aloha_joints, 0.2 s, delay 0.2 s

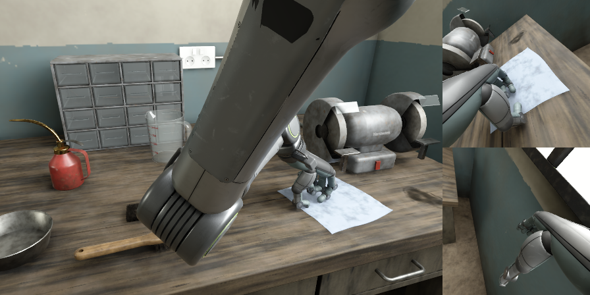R joints 14 53 121 45 -88 28, 568 -452 273, 0 0 -100, 100 0 0, 114, tips 18 -13 147, 25 124 148, 5 125 149, -15 125 145, -33 123 122. L joints 0 28 98 49 -65 -35, 516 382 -3, 0 0 -100, -82 58 0, 15, tips 20 -33 128, 20 -79 129, 7 -52 88, -12 -48 79, -26 -47 71. Torso joints 883. Camera -170 280 435, 81 43 -40, 47 -88 1
[0.002, 0.492, 1.703, 0.854, -1.137, -0.609, 0.13, 0.020, -0.033, 0.128, 0.020, -0.079, 0.129, 0.007, -0.052, 0.088, -0.012, -0.048, 0.079, -0.026, -0.047, 0.071, 0.247, 0.922, 2.112, 0.788, -1.531, 0.488, 1.00, 0.018, -0.013, 0.147, 0.025, 0.124, 0.148, 0.005, 0.125, 0.149, -0.015, 0.125, 0.145, -0.033, 0.123, 0.122, 0.883]

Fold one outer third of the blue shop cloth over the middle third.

[-0.055, 0.552, 1.721, 0.919, -1.100, -0.626, 0.13, 0.020, -0.032, 0.128, 0.020, -0.079, 0.130, 0.007, -0.052, 0.089, -0.012, -0.048, 0.079, -0.025, -0.047, 0.071, 0.248, 0.922, 2.111, 0.788, -1.532, 0.488, 1.00, 0.018, -0.013, 0.147, 0.025, 0.124, 0.148, 0.005, 0.125, 0.149, -0.015, 0.125, 0.145, -0.033, 0.123, 0.122, 0.883]
